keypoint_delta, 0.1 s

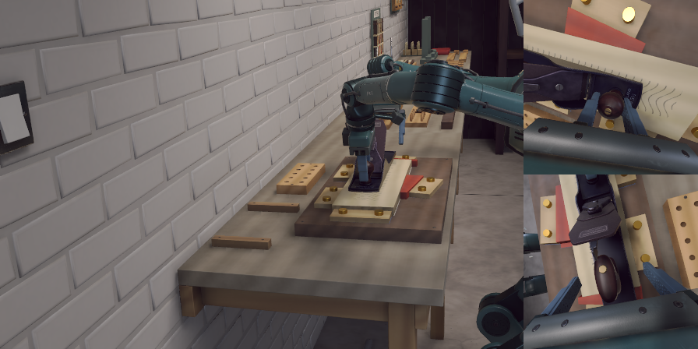R 298 408 1755, -11 92 -38, -95 1 31, 110. L 225 431 1534, 8 97 22, -28 23 -93, 39. Base. Camera 523, -2 27 96, 100 6 0

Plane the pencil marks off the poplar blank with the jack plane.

R504469512499500500499500500 L500497501510492531489510459 B500500500
